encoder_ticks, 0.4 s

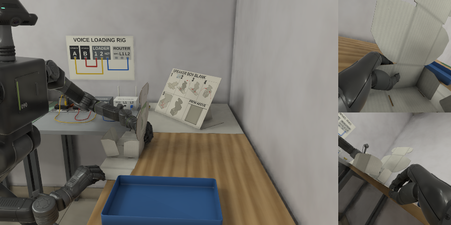R joints -6 22 -4 100 125 -57 -99, 380 -110 5, 40 80 -44, 20 39 90, 0, tips 15 38 124, 20 53 125, 5 54 125, -12 52 122, -27 50 110. L joints 16 51 -32 100 130 -17 -23, 491 166 48, 17 -89 -42, -94 -3 -33, 0, tips 19 -48 121, 22 -60 125, 5 -54 125, -13 -52 122, -27 -54 109. Torso joints 271. Base. Camera 769 -998 555, -13 94 -31, 99 14 0
1975,2298,2004,3182,3475,1397,920,0,15,38,124,20,53,125,5,54,125,-12,52,122,-27,50,110,2234,2625,1686,3188,3529,1859,1782,0,19,-48,121,22,-60,125,5,-54,125,-13,-52,122,-27,-54,109,271,0,0,2048

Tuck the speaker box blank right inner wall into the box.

2049,2315,1985,3113,3486,1348,934,0,16,49,120,20,46,123,5,50,123,-13,50,121,-27,50,110,2229,2616,1684,3178,3527,1854,1773,0,7,-62,113,20,-42,118,5,-41,118,-13,-53,122,-27,-54,109,270,0,0,2048
